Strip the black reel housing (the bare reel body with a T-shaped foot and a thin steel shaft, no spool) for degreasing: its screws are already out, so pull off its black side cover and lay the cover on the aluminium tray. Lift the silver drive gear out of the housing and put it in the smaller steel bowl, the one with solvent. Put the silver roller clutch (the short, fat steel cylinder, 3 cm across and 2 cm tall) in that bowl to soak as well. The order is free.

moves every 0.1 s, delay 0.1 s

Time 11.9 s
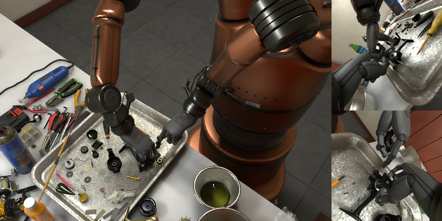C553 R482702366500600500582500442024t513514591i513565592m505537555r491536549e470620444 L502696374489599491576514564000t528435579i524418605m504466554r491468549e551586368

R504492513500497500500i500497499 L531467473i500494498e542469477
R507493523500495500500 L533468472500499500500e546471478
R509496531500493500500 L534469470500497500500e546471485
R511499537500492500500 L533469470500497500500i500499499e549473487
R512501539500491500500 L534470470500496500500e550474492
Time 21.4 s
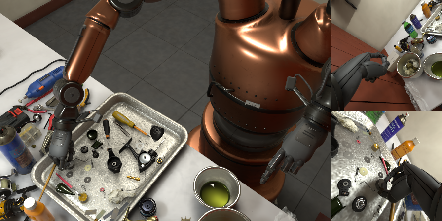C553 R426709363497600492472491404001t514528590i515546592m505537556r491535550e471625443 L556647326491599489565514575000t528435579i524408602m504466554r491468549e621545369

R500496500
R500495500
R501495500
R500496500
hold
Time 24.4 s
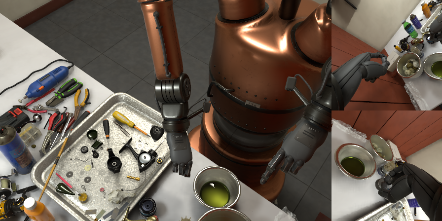C553 R511686345501600491513491401001t515528590i515546592m505537556r491535550e494580417 L556647326491599489565514575000t528435579i524408602m504466554r491468549e621545369

R548500490500493500500
R541505492500494500500
R533509494500495500500
R520510496
R510509498
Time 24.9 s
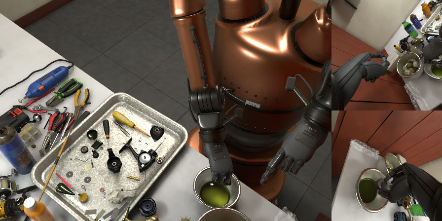C553 R533689341502600492524492403001t515528590i515546592m505537556r491535550e508580407 L556647326491599489565514575000t528435579i524408602m504466554r491468549e621545369

R503506500
hold
R500500501
hold
hold
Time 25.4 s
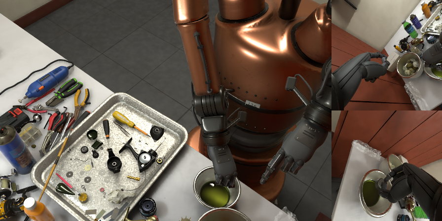C553 R535691341502600492524491403001t515528590i515546592m505537556r491535550e509582405 L556647326491599489565514575000t528435579i524408602m504466554r491468549e621545369

hold
R499505498
R498511496
R498518495
R498523496
R499525498
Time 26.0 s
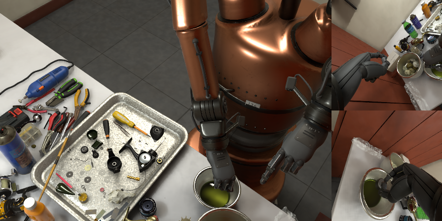C553 R534696339502600492524492403001t515528590i515546592m505537556r491535550e509587403 L556647326491599489565514575000t528435579i524408602m504466554r491468549e621545369

R500524499
R500518500
R500512501
R500507501
R500504500
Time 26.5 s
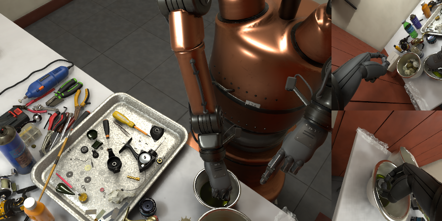C553 R534707339502600492524492403001t515528590i515546592m505537556r491535550e508597401 L556647326491599489565514575000t528435579i524408602m504466554r491468549e621545369

hold
hold
hold
Rt500502499i500499499
Rt501500500i500499500
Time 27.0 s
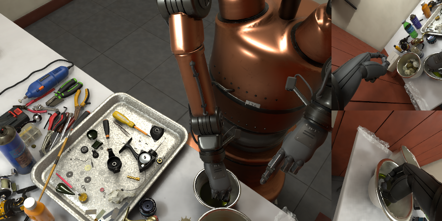C553 R534708339502600492524491403001t515528590i515546592m505537556r491535550e508598401 L556647326491599489565514575000t528435579i524408602m504466554r491468549e621545369

Rt500498500i500502500
Rt500495500i500504500
Ri499505500
Rt500498500i499505500m500500502r500500501
Rt499501500m500500504r500499503
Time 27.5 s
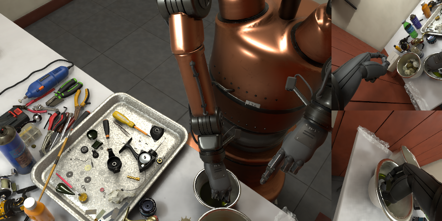C553 R534708339502600492524491403007t515524590i515551592m505537556r491535550e508598401 L556647326491599489565514575000t528435579i524408602m504466554r491468549e621545369

Rm500500504r500499504
Ri500501500m500500504r500499504
Rm500500502
R500498500
R500494500
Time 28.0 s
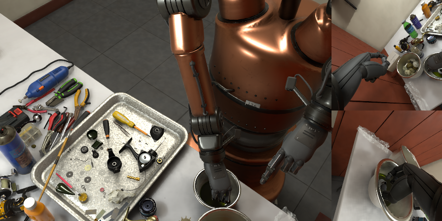C553 R534708339502600492524491403007t514525590i515554592m505536561r492534555e508598401 L556647326491599489565514575000t528435579i524408602m504466554r491468549e621545369

R500485501
R500474501m500500501r500500501
R496467502
R488464506
R476471512501499500500
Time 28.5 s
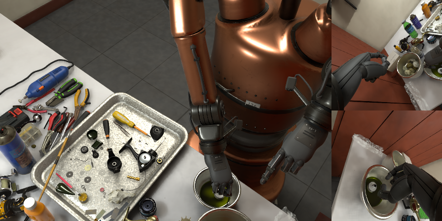C553 R533696339502600492524491403007t514525590i515554592m505536562r492534555e508589403 L556647326491599489565514575000t528435579i524408602m504466554r491468549e621545369

R463482518502498500500
R455492522502498500500
R452497524502499500500
R450500526503499501500
R449500525503498501500
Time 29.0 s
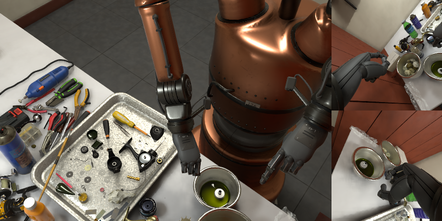C553 R508689352501600496526495404007t514525590i515554592m505536562r492534556e488583422 L556647326491599489565514575000t528435579i524408602m504466554r491468549e621545369

R449500524502498501500
R450502524502499500500
R458507521502499500500
R467515517502499500500
R478518511
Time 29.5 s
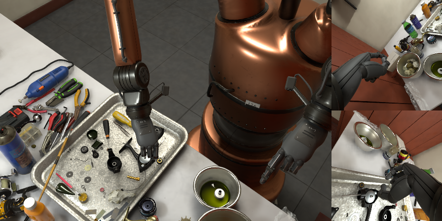C553 R486692363501600499529499404007t514525590i515554592m505536562r492534556e474591440 L556647326491599489565514575000t528435579i524408602m504466554r491468549e621545369

R489516505
R497511502500500501500
hold
hold
R500500500
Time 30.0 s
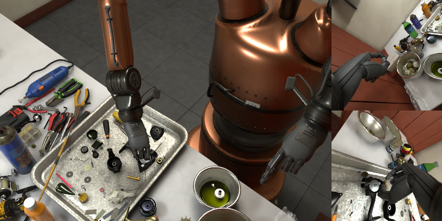C553 R481698365500600500529500404007t514525590i515554592m505536562r492534556e471598444 L556647326491599489565514575000t528435579i524408602m504466554r491468549e621545369

hold
R500502500t500498500i500502500
R500505500
R499510500
R499514501
R500514501
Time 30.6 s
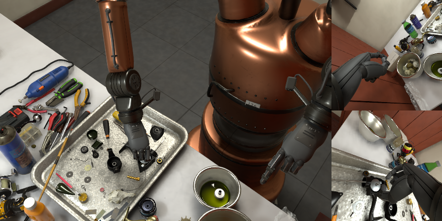C553 R481700365500600500529500404010t514524590i515556592m505536562r492534556e471600443 L556647326491599489565514575000t528435579i524408602m504466554r491468549e621545369

R501513500
R500510500
R500507500
R500504500
hold
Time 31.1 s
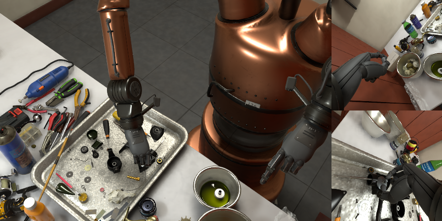C553 R481706365500600500529500404010t514523590i515556592m505536562r492534556e471606442 L556647326491599489565514575000t528435579i524408602m504466554r491468549e621545369

hold
hold
Rt500505500i500495500
hold
R501499500i500495500
Ri501494499
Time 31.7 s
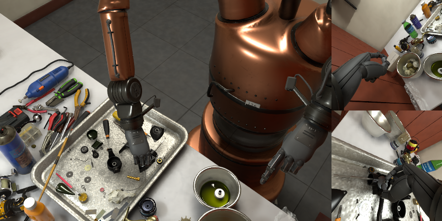C553 R481707365500600500529500404004t514527590i515552592m505536562r492534556e471606442 L556647326491599489565514575000t528435579i524408602m504466554r491468549e621545369

Ri501494500
Rt500496500i501495500
Ri500495500
Rt500501500i500499499
Rt501505499i501498498m500500499r500500499
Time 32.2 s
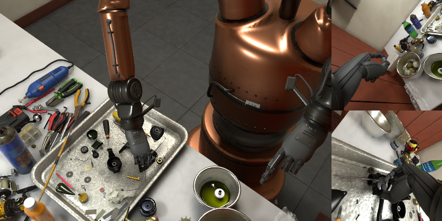C553 R481707365500600500529500404002t514525590i516544592m505536562r492534556e471606442 L556647326491599489565514575000t528435579i524408602m504466554r491468549e621545369

Rt501508497i501496496m500500497r500500497
Ri501495497
Rt501506498i501494497m500500497
Rm500500497r500500498
Rr500500498
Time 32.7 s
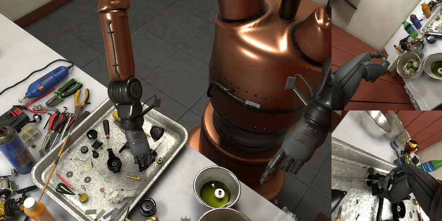C553 R481707365500600500529500404000t515529590i516544591m505536559r492534553e471606442 L556647326491599489565514575000t528435579i524408602m504466554r491468549e621545369

Rm500500497r500500498
Rr500500498
hold
Rm500500498r500501498
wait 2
R500497500i500495497m500501499r500501498
R500493501t500504498
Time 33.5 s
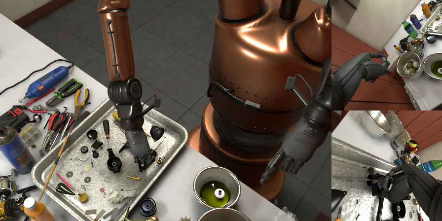C553 R481707365500600500529500404000t515529590i517544591m505536554r492535549e471606442 L556647326491599489565514575000t528435579i524408602m504466554r491468549e621545369

R500486500i500496498m500501499r500501499
R500480500t500504499
R503472499
R506466498t501503499
R516468492
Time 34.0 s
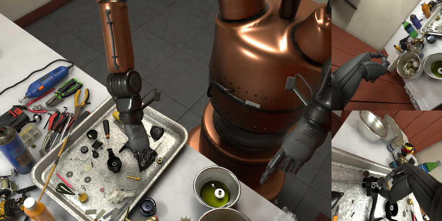C553 R482698365500600500529500404000t514529590i516544592m505538553r492536547e471598443 L556647326491599489565514575000t528435579i524408602m504466554r491468549e621545369

R528475485m500500501r500500501
R538485478500501499500t500501500i501498499m500500502
R544494474500502500500m500499503r500499502
R547498473500502500500r500499502
R548498474500502500500t500502499m500500502r500499502
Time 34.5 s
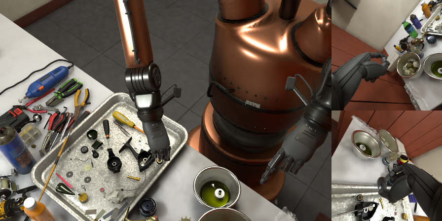C553 R498687356500600500528500404000t515528591i516544592m505537555r492536548e482584430 L556647326491599489565514575000t528435579i524408602m504466554r491468549e621545369

R548499474
R547500474500501500500
R541504476500502500500
R533507480
R520509488
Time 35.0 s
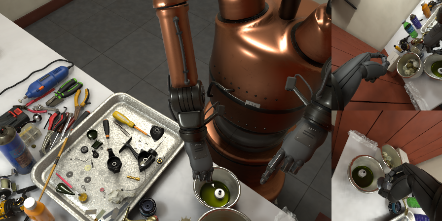C553 R522688342501600500525500403000t515529591i517544592m505537556r492535550e504580410 L556647326491599489565514575000t528435579i524408602m504466554r491468549e621545369

R510509494
R503506498
hold
R500500501
hold
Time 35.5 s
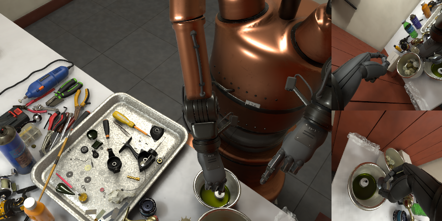C553 R528691338500600500524500403000t515529591i517544592m505537557r492535550e509583405 L556647326491599489565514575000t528435579i524408602m504466554r491468549e621545369

hold
hold
R500505500
R500511500
R500518500
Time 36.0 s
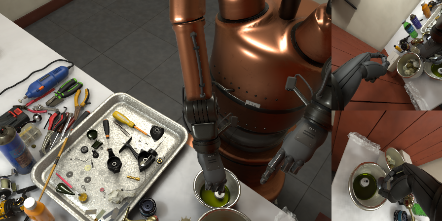C553 R528693338501600500524500403000t515529591i517544592m505537557r492535550e509583405 L556647326491599489565514575000t528435579i524408602m504466554r491468549e621545369

R500522499
R499523499
R499521500
R500516500
R500511500
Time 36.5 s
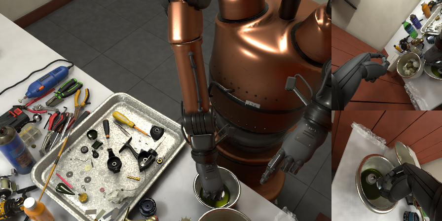C553 R528704338501600500524500403000t515529591i517544592m505537557r492535550e508593402 L556647326491599489565514575000t528435579i524408602m504466554r491468549e621545369

R500506500
R500504501
hold
R500500500
hold
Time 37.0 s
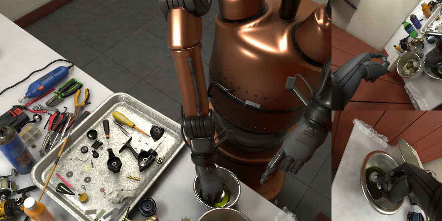C553 R528707338500600500524500403000t515529591i517544592m505537557r492535550e508596401 L556647326491599489565514575000t528435579i524408602m504466554r491468549e621545369

hold
hold
Rt500499500i500499500
Rt500498500i500502500
Rt500496500i500505500
Rt500495500i499509500m500500501r500500501
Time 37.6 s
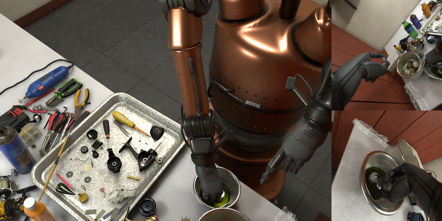C553 R528707338500600500524500403001t515527591i517545592m505537557r492535550e508596401 L556647326491599489565514575000t528435579i524408602m504466554r491468549e621545369

Rt500497500m500499503r500499503
Rt500501500i499504500m500499504r500499504
Rt500502500i499501500m500500504
Rr500500502
Rm500500502r500500502
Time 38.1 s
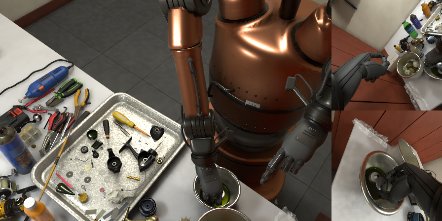C553 R528707338500600500524500403007t514525591i515553592m505536560r492534554e508596401 L556647326491599489565514575000t528435579i524408602m504466554r491468549e621545369

R500497500
R500494500r500500502
R500486500
R501476501r500501500
R500466501r500500499
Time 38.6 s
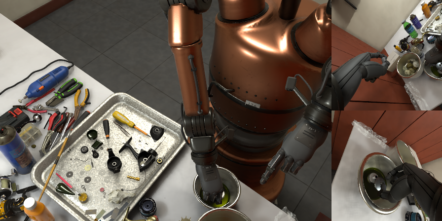C553 R528704338500600500524500403007t514526591i515553592m505536562r492534556e509593401 L556647326491599489565514575000t528435579i524408602m504466554r491468549e621545369

R499459503
R495457506500502500500
R490460512500505500500
R484463518500509500500
R478466524501514500500
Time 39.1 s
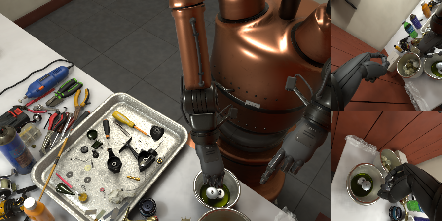C553 R525683341500600499521499402007t514526591i515553592m505536562r492534555e509575409 L556647326491599489565514575000t528435579i524408602m504466554r491468549e621545369

R474469529501517500500
R472471532500518500500
R475476528500515500500
R481482521500511500500
R488490512501507500500
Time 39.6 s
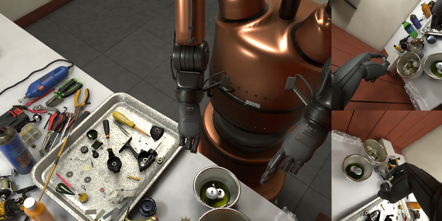C553 R513667355500600499492499400007t514526591i515553592m505536562r492534555e513557422 L556647326491599489565514575000t528435579i524408602m504466554r491468549e621545369

R495496505
hold
hold
hold
hold
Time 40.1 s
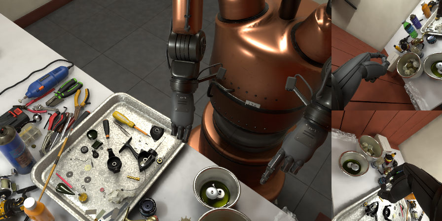C553 R509665359501600500486500401007t514526591i515553592m505536562r492534555e514554425 L556647326491599489565514575000t528435579i524408602m504466554r491468549e621545369

hold
hold
hold
hold
hold
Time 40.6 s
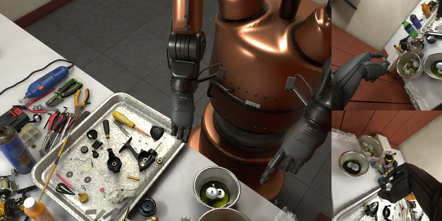C553 R509665359500600500486500401007t514526591i515553592m505536562r492534555e514554425 L556647326491599489565514575000t528435579i524408602m504466554r491468549e621545369

done
